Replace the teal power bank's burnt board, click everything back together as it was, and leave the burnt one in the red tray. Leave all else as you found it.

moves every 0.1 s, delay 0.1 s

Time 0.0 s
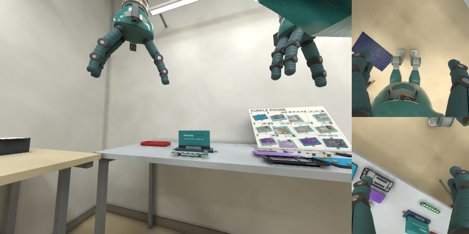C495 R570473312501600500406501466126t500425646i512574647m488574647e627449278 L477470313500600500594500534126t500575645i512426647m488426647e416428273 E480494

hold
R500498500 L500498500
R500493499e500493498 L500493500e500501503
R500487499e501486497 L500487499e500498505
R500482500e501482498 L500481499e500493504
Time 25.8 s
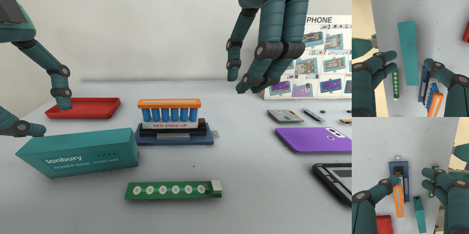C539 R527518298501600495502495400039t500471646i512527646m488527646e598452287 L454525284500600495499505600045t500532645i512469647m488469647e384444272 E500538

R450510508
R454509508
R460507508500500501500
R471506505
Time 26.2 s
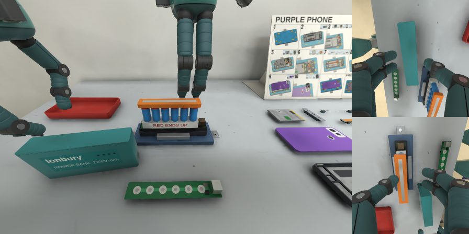C539 R505521303501600495502495400039t500471646i512527646m488527646e578455295 L454525284500600495499505600045t500532645i512469647m488469647e384444271 E500538

R483503503
R492501501
hold
hold
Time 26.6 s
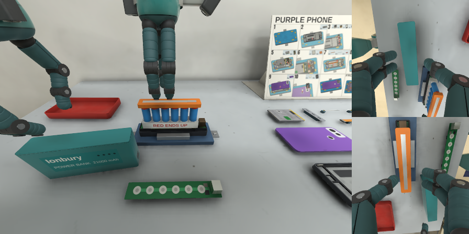C539 R496523304500600495502495400039t500471646i512527646m488527646e569457297 L454525284500600495499505600045t500532645i512469647m488469647e384444271 E500538

hold
R503504503500501500500
R505509505500502500500
R506515506500502500500
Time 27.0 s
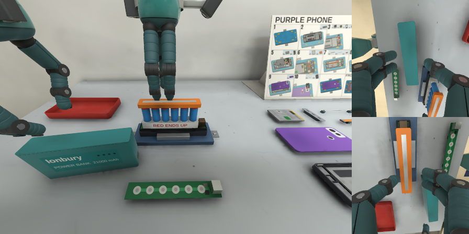C539 R497524305500600495501495400039t500471646i512527646m488527646e569457297 L454525284500600495499505600045t500532645i512469647m488469647e384444271 E500538

R504518505500502500500t500505500i500496500m500496500
R502517503t500506500i500495500m500495500
R501513500t500506500
R500507500t500506500i500495500m500495500
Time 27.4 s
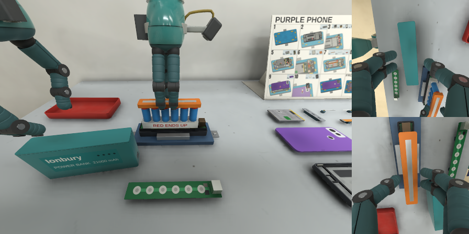C539 R499531307500600495499495400031t500476646i512524646m488524646e570461297 L454525284500600495499505600045t500532645i512469647m488469647e384444271 E500538

Rt500506500i500495500m500495500
R500500500t500506500i500495500m500495500
Rt500501499i500495500m500495500
Rt500512495i500492497m500492497
Rt500524488i500483493m500483493
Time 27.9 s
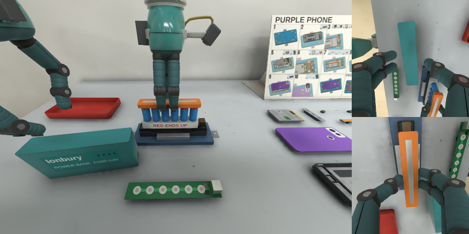C539 R499532307500600495499495400022t500480646i512519647m488519647e570462297 L454525284500600495499505600045t500532645i512469647m488469647e384444271 E500538

Rt500533482i500476489m500476489
Rm500477490
hold
R500496500m500476489
R500493500
R500489500
R500485500
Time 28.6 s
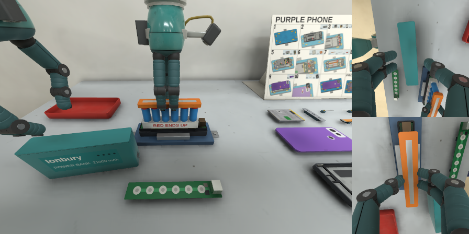C539 R499532307500600495499495400019t500483645i512518646m488518646e570462296 L454525284500600495499505600045t500532645i512469647m488469647e384444271 E500538

R501491499
R500493500
hold
hold
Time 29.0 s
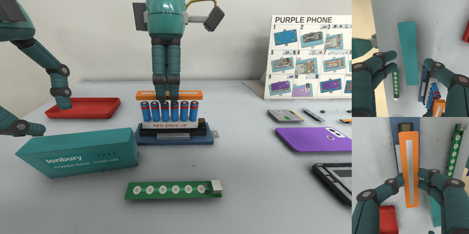C539 R499527307500600495499495400019t500483645i512518646m488518646e571459296 L454525284500600495499505600045t500532645i512469647m488469647e384444271 E500538

hold
R501493500
R505487499
R518484497
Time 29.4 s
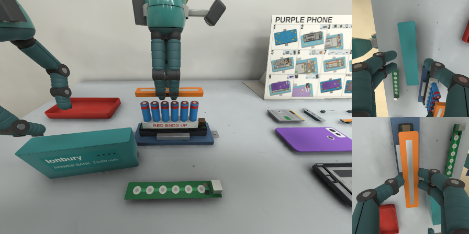C539 R499525307500600495499495400019t500483645i512518646m488518646e571459296 L454525284500600495499505600045t500532645i512469647m488469647e384444271 E500538

R534486494501500500500
R546489493
R552494491501500500500e550490482 L501500500t500496500i500505500m500505500
R554497491501500499500e550491478 L505500504501502500500t500490500i500506500
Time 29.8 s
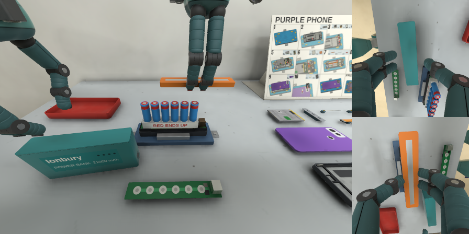C539 R515520304500600496498496400019t500483645i512518646m488518646e584455293 L454525284500600495499505600045t500532645i512470647m488469647e384444271 E500538

R554498491501500499500e549492474 L512501508501504500500t500495500m500505500
R554498491e548493470 L523502516501508500500t500495500i500506500m500505500
R554497491501500500500 L532502523501512500500t500499500i500501500m500502500
R554497491 L539503527501514500500t500492498i500506498m500506498
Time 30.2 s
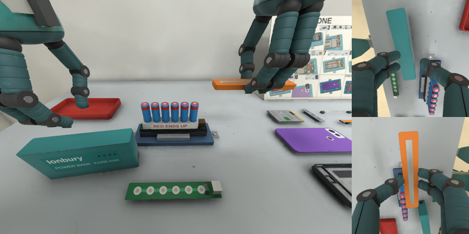C539 R538519299500600498498498400019t500483645i512518646m488518646e606451282 L461526289500600496508504600031t500524645i512476647m488476647e389445276 E500538

R554498491501500500500 L542503529501515500500t500498500i500502500m500503500
R551497492 L541503528501515499500t500493498i500506498m500506498
R545497493501500499500 L537503525501513499500t500502501i500500501m500500501
R533498494 L527502518502510500500
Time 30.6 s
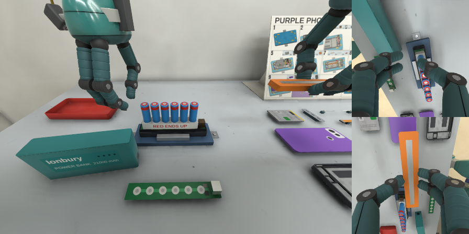C539 R561518295500600500498500400019t500483645i512518646m488518646e623448263 L478527301499600497530503595021t500519644i512481646m488481646e405449288 E500538

R520499496 L516501511502506500500i500498501
R509499499 L506500505501503499500
Rt500530484i500476489 L501500502
hold
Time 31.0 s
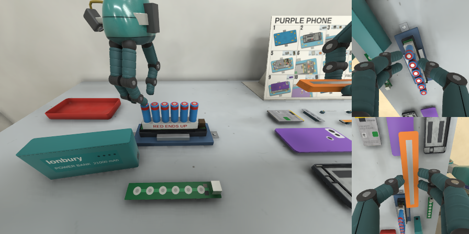C539 R569517293500600500499500400019t500483645i512518646m488518646e629446254 L485528305499600499538502593026t500522645i512479647m488479647e414450292 E500538

hold
L500504499
L500509498499499500500
L500514498
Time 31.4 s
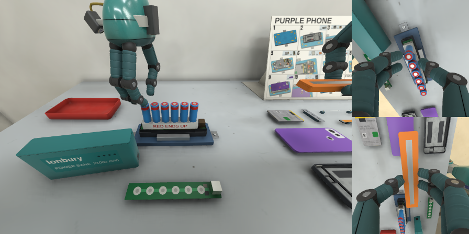C539 R568517293501600500499500400019t500483645i512518646m488518646e629446254 L485529305499600498538502593026t500522645i512479647m488479647e413451292 E500538

L501516499500500500500t500496500i500504500m500505500
L500515500i500505500
L500511500t500495500i500505500m500506500
Lt500495500i500505500m500506500
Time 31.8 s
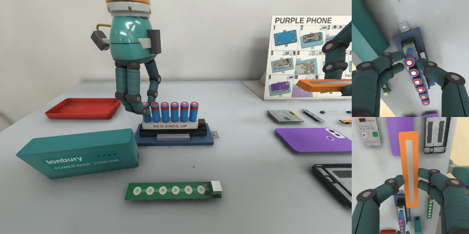C539 R568517293501600500499500400019t500483645i512518646m488518646e629446254 L485535304499600498537502593019t500519645i512482647m488483647e414455293 E500538

Lt500495500i500505500m500506500
L500500500t500495500i500505500m500505500
Lt500499499i500502499m500501499
Lt500496498i500504498m500502498
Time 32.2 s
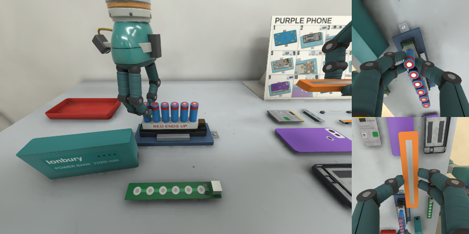C539 R568517293501600500499500400019t500483645i512518646m488518646e629446254 L485536304499600498537502593011t500515646i512485648m488489647e414455293 E500538

Lt500493497i500507497m500504498
L500499500
L500494500
L500488502i500508497
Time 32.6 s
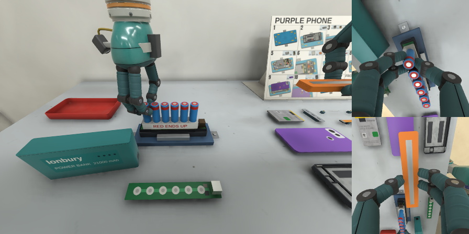C539 R568517293501600500499500400019t500483645i512518646m488518646e629446254 L485535304499600498537502593008t500514645i512486647m488491645e414455293 E500538

L497483511m500502499
L492482522
L482491532
L473505536e489501496
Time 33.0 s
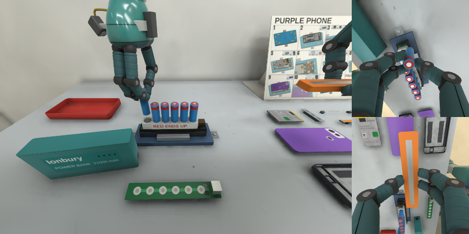C539 R568517293501600500499500400019t500483645i512518646m488518646e629446254 L483529311500600498537502593008t500514645i512486647m488491645e413452292 E500538

L469518533
L473524526
L483528515
L494528505
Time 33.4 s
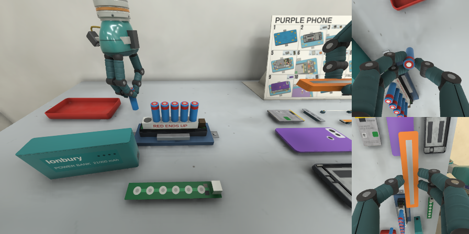C539 R568517293501600500498500400019t500483645i512518646m488518646e629446254 L471536324500600498537502593008t500514645i512486647m488491645e408455290 E500538

L500523500
L500515500
L501506500
hold
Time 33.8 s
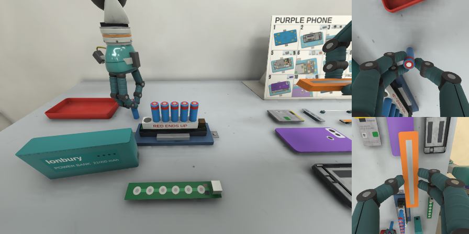C539 R568517293501600500499500400019t500483645i512518646m488518646e629446254 L470545324500600498537502593008t500513645i512486646m488492645e409461291 E500538

L500501499500500501500
hold
Lt500496498i500506498
Lt500499500i500502500m500501500
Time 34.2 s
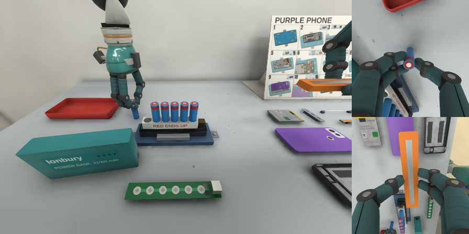C539 R568517293501600500498500400019t500483645i512518646m488518646e629446254 L470545324499600498537502593008t500514645i512486646m488492645e409461291 E500538

L499500500t500501500i500499500m500499500
Lt500502500i500498500m500498500
L500499501t500503500i500496500m500496500
L500495501t500504500i500496500m500495500
L501488500t500506500i500495500m500491501
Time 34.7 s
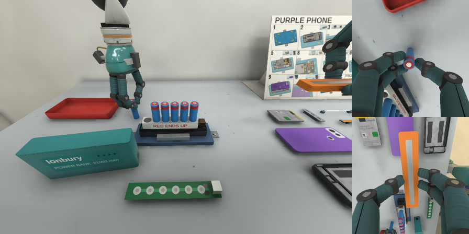C539 R568517293501600500499500400019t500483645i512518646m488518646e629446254 L470545324499600498537502593012t500516645i512484647m488490645e409461291 E500538

L501477499m500492501
L503469497m500494501
L512468489m500496501
Rt500529485i500475488 L522473480
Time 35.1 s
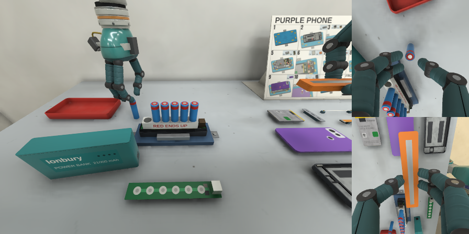C539 R568517293501600500499500400019t500483645i512518646m488518646e629446254 L471536324499600498537502593024t500522645i512479647m488481646e408456290 E500538

L530484472
L532495469e519493507
L531501470
L526504474
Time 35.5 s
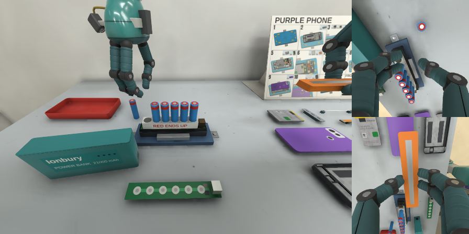C539 R568517293501600500498500400019t500483645i512518646m488518646e629446254 L482528313499600498537502593026t500522645i512479647m488479647e413451292 E500538

L517509483
L510515491t500497501i500505500m500504500
L504515496t500496501m500505500
L501512499t500496500i500505500m500505500
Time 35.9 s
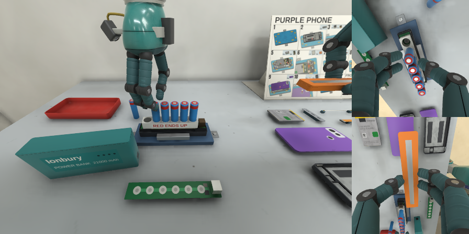C539 R568517293501600500498500400019t500483645i512518646m488518646e629446254 L490532305498600498537502593025t500521645i512480647m488480647e420453295 E500538

L500507500t500494500i500506500m500505500
Lt500494500i500506500m500505500
Lt500495500i500506500m500505500
Lt500498499i500503499m500501500
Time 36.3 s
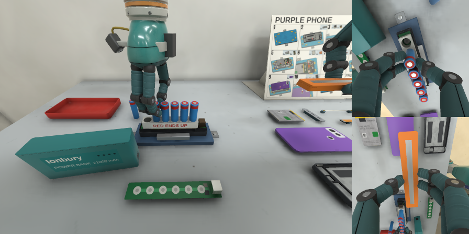C539 R568517293501600500499500400019t500483645i512518646m488518646e629446254 L490535304499600498537502593013t500516646i512485647m488486647e420455295 E500538

Lt500495497i500505497m500502498
Lt500493496i500507496m500503498
L500499500i500507497
L500494500i500509497m500503499
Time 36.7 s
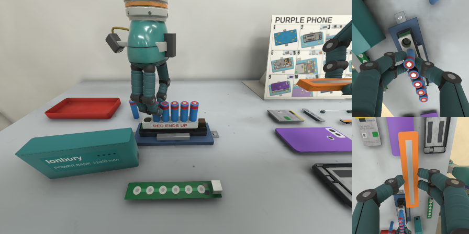C539 R568517293501600500498500400019t500483645i512518646m488518646e629446254 L490535304499600498537502593009t500514645i512485647m488489645e420455295 E500538

L499488502t500494498
L498483509
L495481519
L488491531
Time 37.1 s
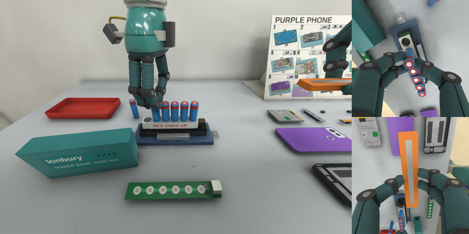C539 R568517293501600500499500400019t500483645i512518646m488518646e629446254 L490531306499600498537502593008t500513645i512485647m488491645e420453294 E500538

L481505538
L480519535
L483527528
L490530515
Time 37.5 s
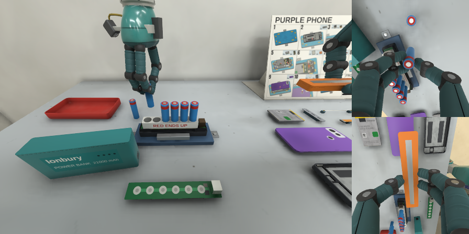C539 R568517293501600500498500400019t500483645i512518646m488518646e629446254 L484532320499600498537503593008t500513645i512485647m488492645e417455294 E500538

Rm500475488 L496527505
L500520500
L500513500
L500507500
